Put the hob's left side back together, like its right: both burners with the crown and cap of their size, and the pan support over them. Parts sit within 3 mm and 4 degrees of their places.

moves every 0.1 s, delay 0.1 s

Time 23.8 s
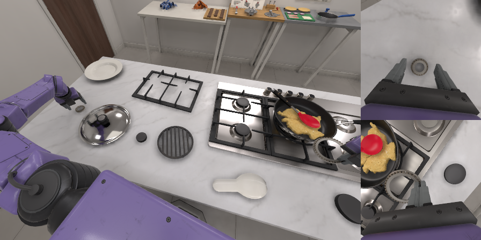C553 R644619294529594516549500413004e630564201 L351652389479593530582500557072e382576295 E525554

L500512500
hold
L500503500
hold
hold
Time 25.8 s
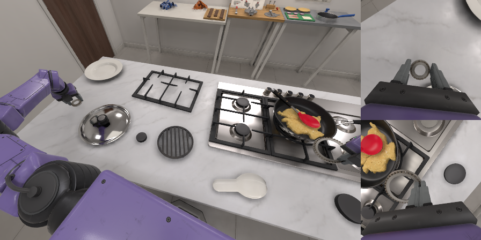C553 R644619294529594516549500413004e630563201 L354642390482593533587500549050e381576292 E525554

L554457512499531500500
L563464514500533500500
L567470515500533500500
L569474515500532500500
L569475514499532500500
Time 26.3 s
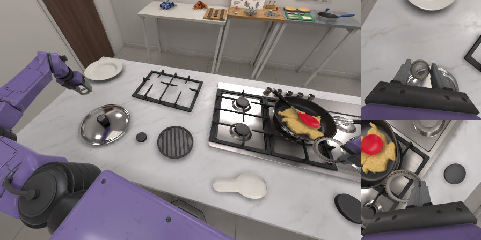C553 R644619294529594516549500413004e630563201 L377626395497593537600501507050e380575291 E525554

L569476514499532500500
L569476514499532499500
L570478514499531499500
L569478513500531499500
L566479512500530500500
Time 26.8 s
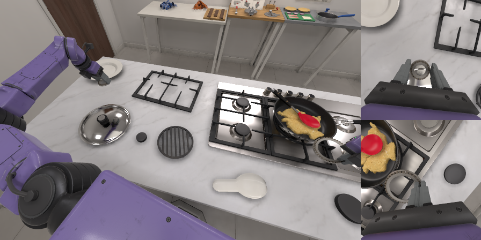C553 R644619294529594516549500413004e630563201 L405616401513593533593500462050e384572299 E525554

L559481511500527500500
L551484509500523500500
L540488507500518500500
L528491505500513500500
L517494503500508500500
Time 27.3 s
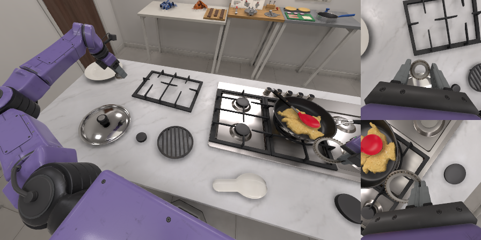C553 R644619294529594516549500413004e630563201 L428609405523594526574501433050e391567310 E525554

hold
hold
hold
hold
B500500496
B500500490
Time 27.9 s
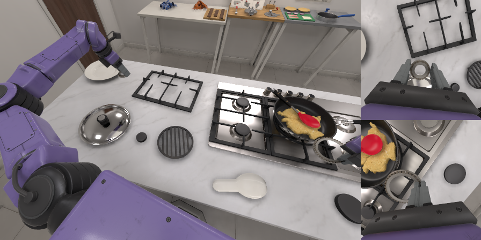C553 R644619294529594516549500413004e630564201 L431608406525594525570500429050e393566312 E525554

B500500481
B500500472
R501500499 L502499500 B500500464
B500500457
R501500498 B500500451
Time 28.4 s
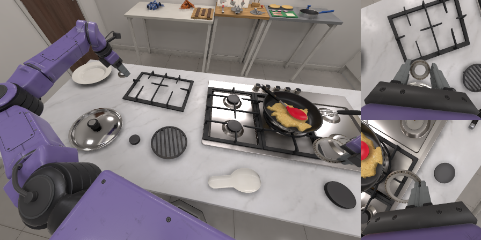C553 R644619294529594516549500413004e631563203 L431608406525594525571500429050e392566310 E525554

L501500500 B499500443
B499500437
L501499499500501500500 B499500431
L502499499 B500500426
R501500499 B500500421
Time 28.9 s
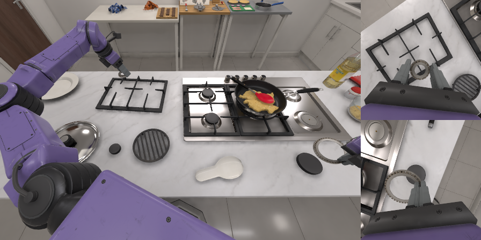C553 R644619293529594516549500413004e631564204 L431608406525594525570500429050e392566310 E525554

B499500417
B499500414
L500499499 B499500411
B499500409
B499500409
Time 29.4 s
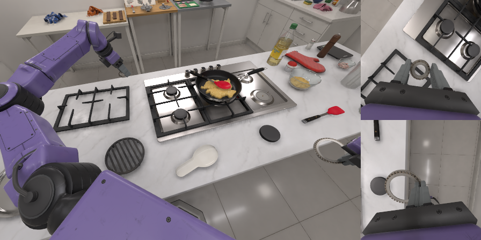C553 R645619293529595516549500413004e631564205 L432608406525594525570500428050e391566309 E525554

B499500408
B499500408
B499500409
B499499410
B499499413
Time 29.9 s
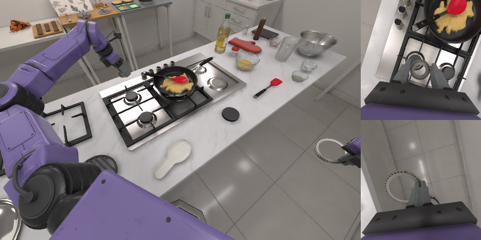C553 R645619293529595516549500413004e631564205 L432608406525594525570500429050e391566309 E525554

B499499417
B499499421
B499499426
B499499431
B499499437
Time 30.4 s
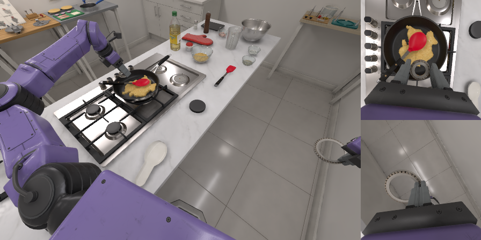C553 R644619293529595516549500413004e630564204 L432608406525594525570500429050e392566310 E525554

L499500500 B499499443
B500499450
R499499501 L498500500 B500499457
B499499465
L498500499 B499499474
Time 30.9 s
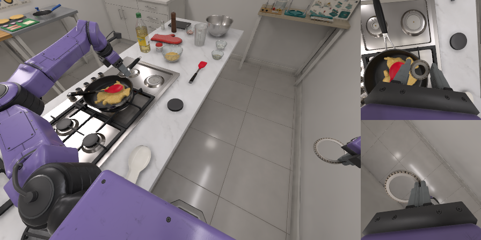C553 R644619293529595516549500413004e630564202 L431608406525594525570501428050e393566311 E525554

B499499481
R499499500 B500499489
R499500501 L498500500500499500500
hold
hold
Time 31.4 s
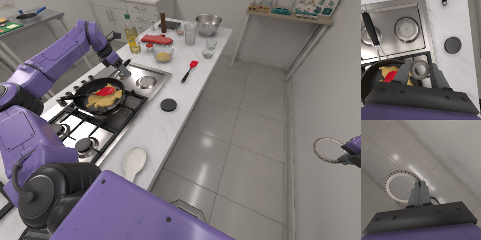C553 R644619294529594516549500413004e630564201 L431608406525594525570501429050e393566312 E525554

hold
hold
hold
hold
hold
B502500501
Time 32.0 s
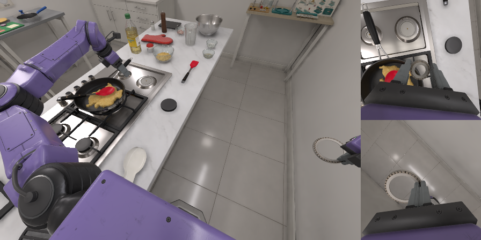C553 R644619294529594516549500413004e630564201 L431608406525594525571501429050e393566312 E525554

B508500504
B518500510
B530501518
B540501527
R501502505 L500503504 B550502534
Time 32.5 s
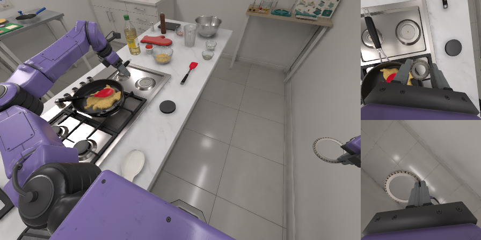C553 R644619294529594517549500413004e631564203 L431607406525593526570501429050e394566314 E525554

R499501504 B557503537
B564504541
B569504540
B573504539
B575504540
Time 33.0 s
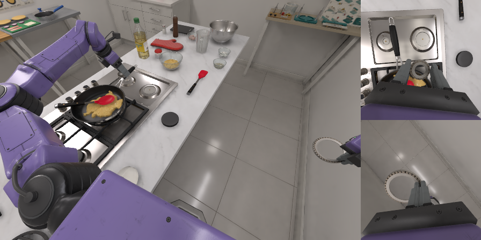C553 R644619294529594516549500413004e630563202 L431608406525594525571501429050e394566312 E525554

B575505539
B574504537
B570504534
B565504530
B558503528
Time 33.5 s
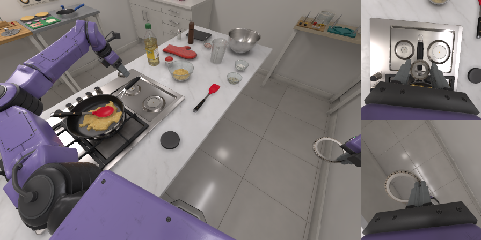C553 R644620294529595516549499413004e630563201 L430608405525594525570500429050e393566311 E525554

B551503521
B542502516
R500498497 L500498498 B532502513
B520502506
B509501502
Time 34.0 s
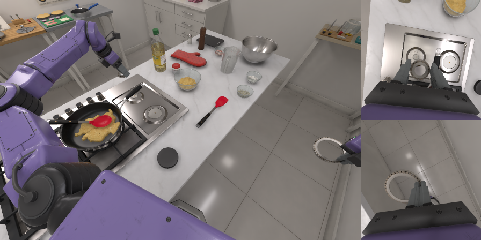C553 R644620294529595515549499413004e630563200 L430608405525594525570500429050e393566311 E525554

hold
hold
hold
hold
R500501502
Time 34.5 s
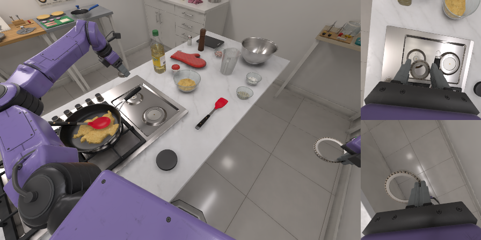C553 R644619294529594516549500413004e630564202 L431608406525594525571501429050e393566313 E525554

L500501501
hold
hold
hold
hold
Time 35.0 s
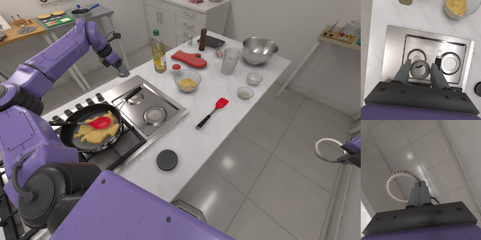C553 R644619294529594516549500413004e630564201 L431608406525594525571500429050e393566312 E525554

L497506501 B500500500
L494513501
L491525501500499499500
L490537501
L491550501
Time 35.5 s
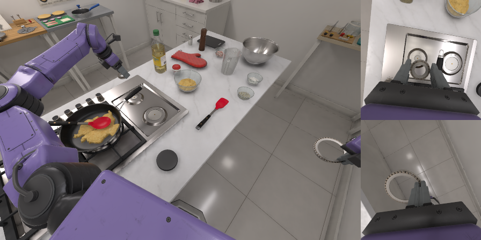C553 R644619294529595516549500413004e630564201 L429611406525594525571500429050e393567312 E525554

L493558501501499499500
L496558500
L498551500501498499500
L499538499
L500526499
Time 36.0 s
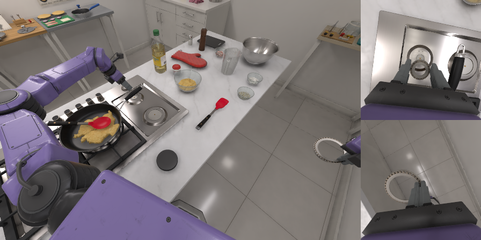C553 R644619294529595516549500413004e630564201 L427633406525593526572500430050e393571311 E525554

L500515499
hold
hold
hold
hold
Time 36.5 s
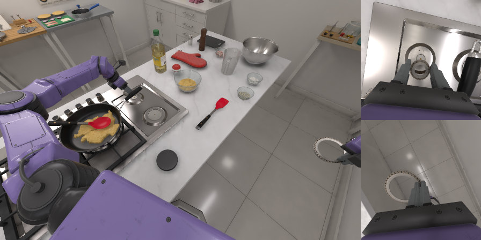C553 R644619294529594516549500413004e630564201 L427640406526593526572500431050e393572312 E525554

L502504502
L505509505
L508518508
L511523511
L511524511
L509521509
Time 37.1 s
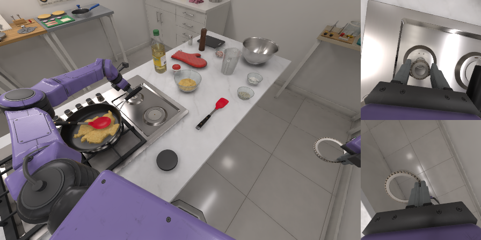C553 R644619294529594516549500413004e630564201 L429646409526593526572499431050e396573315 E525554

L506517505
L503513503
L502510501
L500509501
L500506500
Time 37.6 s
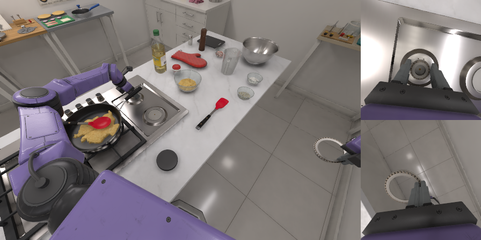C553 R644619294529594516549500413004e630564201 L432653411526593526572500431050e400575319 E525554

hold
hold
hold
R499503506 L500500500500500500517
R498508513 L500499500
R497514523 L500494500
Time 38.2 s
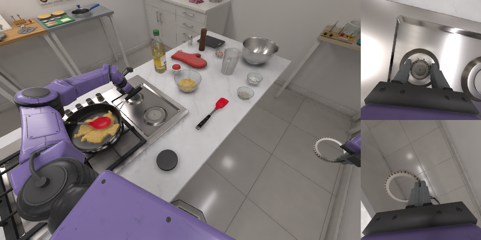C553 R644620295529594516549500413004e630563202 L431654411525593526572500431064e401575319 E525554

R496518530501500499500 L500487500
R495517529 L500475500
R496513523 L500465500
R497507513 L499457499
L498453497500499501500
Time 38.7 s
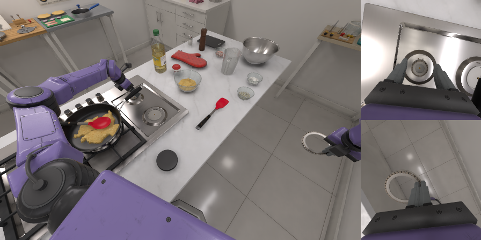C553 R643626305529594516549499413004e630561212 L431645411525593526572500431067e399573317 E525554

L493450493500495501500
L486449488500489501500
L478447481499483500500
L472445476499479500505
L469444473499476500500
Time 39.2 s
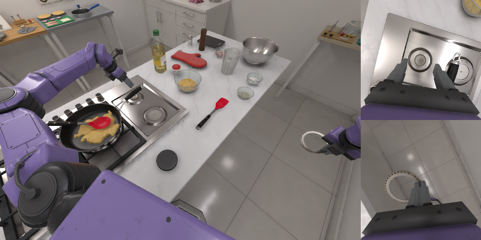C553 R642627306529594516549500413004e630561214 L427625407521593530580501441067e393569311 E525554

L469446473499476501500
L472452476499478501500
L477460479498482501500
L483470485499486500500
L488480490499491500500
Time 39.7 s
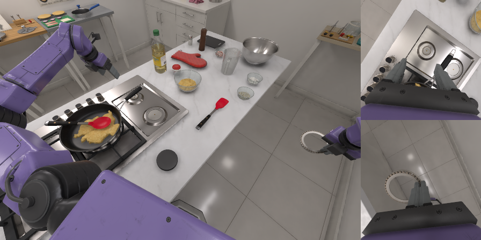C553 R643627306529594517549500413004e630561214 L415604397511593534595501468072e385571301 E525554

R500500500 L493489495499495500500
hold
L499499499
hold
hold
B500500502
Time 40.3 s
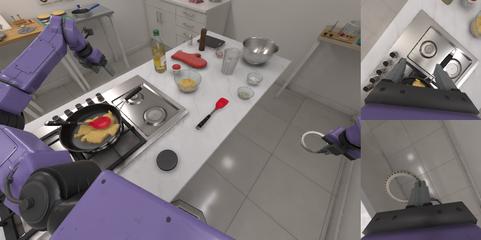C553 R643627306529594517549500413004e630561214 L413600395509594534596500473072e384571299 E525554

B499500508
B497500518
B496500529
R498499500 L498500499 B495500540
R498499501 L497500499 B493500549
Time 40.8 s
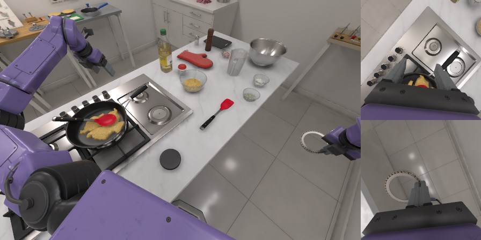C553 R642627306529594517549500413004e630561212 L413600395509594533596500473072e385571301 E525554

L498500499500499500500 B492500557
R499499501 L498499499 B491499565
B490499572
B489499577
R499499500 L499500499 B488499582
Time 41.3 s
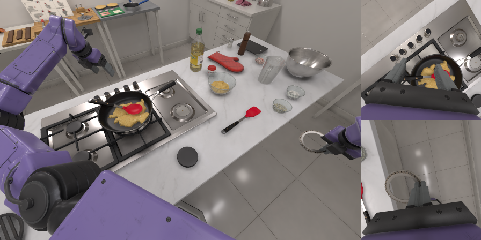C553 R642627306529594516549500413004e630561211 L412600395508594533597500474072e386571302 E525554

L499500499 B488499586
R500500500500499500500 L499500499 B487499589
B488499590
R500500500 B487499591
L500499499 B487499589
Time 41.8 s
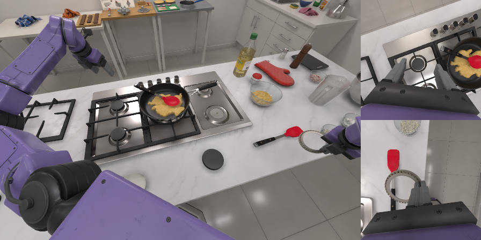C553 R642627306529594516550500413004e630561211 L412600395509594533597500474072e387571303 E525554

B487499587
R500499499 B489499583
B489499579
B490499572
R501500499 B490499565
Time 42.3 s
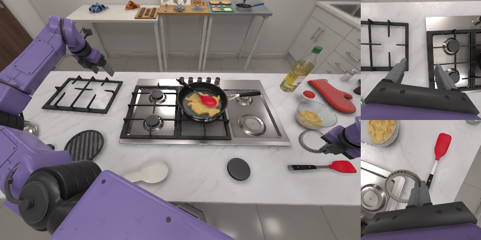C553 R642627307529594516550500413004e631561212 L412600395509594533597500474072e386571302 E525554

L501499500 B492499557
L502500500 B493499549
R501500499 B495500540
B496500530
R502501499 L502500501 B497500519
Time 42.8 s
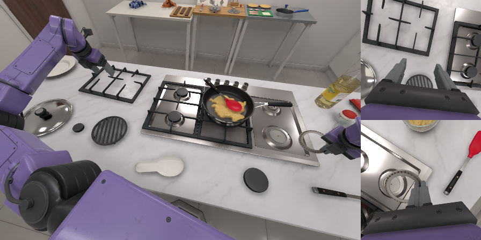C553 R642626306529594517550500413004e631561213 L412600395509594534597500474072e385571300 E525554

B498500509
R501500498501501500500 L502499501
L502499500
hold
hold
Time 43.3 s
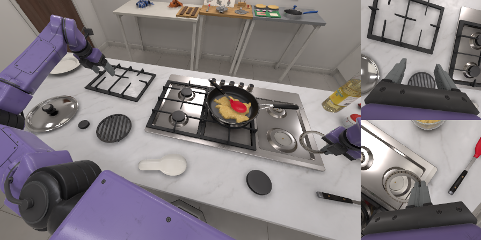C553 R643627306530594517549500413004e630562214 L413600395509594534597500474072e384571299 E525554

hold
hold
R499503503499500502500
R498506508498500504500
R495512516496499507500
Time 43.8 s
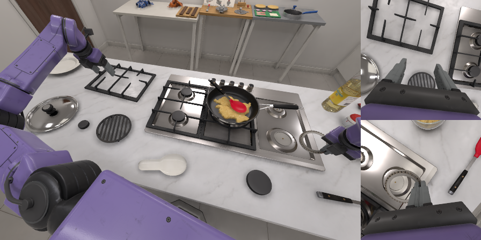C553 R642627306529594517549500413004e631561214 L413600395509594534597500474072e384571299 E525554

R492517524494499510500
R489522531492499513500
R488525536491499515500
R488524535492499515500
R490522531493499514500
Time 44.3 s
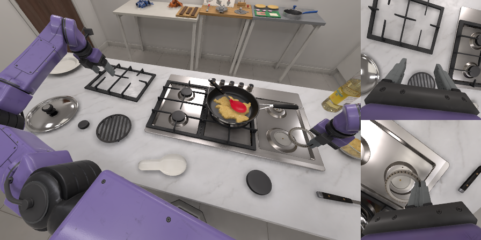C553 R639635317513599506550499414004e628562229 L413600395508594534597500474072e384571299 E525554

R492516523495499510500
R494511516497499507500
hold
R499502504
hold
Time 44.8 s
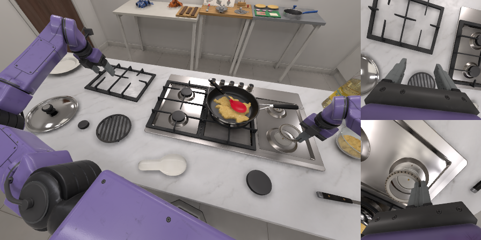C553 R636641325500600500552500414004e623566244 L413600395508594534597500474072e384571299 E525554

hold
hold
R500507499
R499514499499500500500
R499524498
R500528498
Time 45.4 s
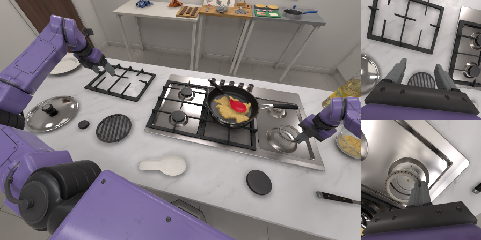C553 R636643325500600500551500414004e623567245 L413600395509594534597500474072e384571299 E525554

R500527498
R500521499
R500514499
R500511499
hold
